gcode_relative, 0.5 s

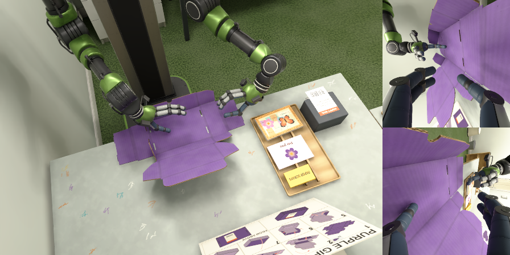R 478 52 71, 18 81 -56, 1 56 83, 115, tips 0 -65 147, 12 68 147, -12 68 147. L 502 247 84, 9 -95 -29, 30 30 -90, 40, tips 0 30 146, 12 -28 147, -12 -28 147. Base. Camera 1008 31 974, -47 7 -88, 29 95 -8

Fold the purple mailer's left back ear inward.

T1 G91 G1 X0.4 Y-0.8 Z-3.6 A0.0 B0.0 C0.0 S124.6
T1 M100 (thumb) 0.0 -5.3 -1.3
T2 G91 G1 X37.7 Y14.6 Z-11.1 A-4.4 B-7.6 C-0.8 S81.4
T2 M100 (thumb) 0.0 23.7 0.0
T2 M100 (index) 0.0 -25.0 0.0
T2 M100 (middle) 0.0 -24.7 -0.2
